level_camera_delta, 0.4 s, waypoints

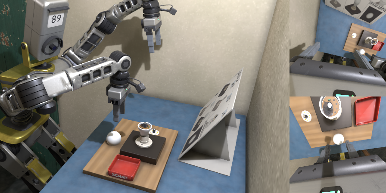R -65 536 885, 0 100 0, -26 0 -97, 50. L 62 344 1134, 17 98 -4, -27 1 -96, 110. Base. Camera 688, 3 46 89, 100 -5 0

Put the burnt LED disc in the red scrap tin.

R571473477500500500501 L500500500 B500500500
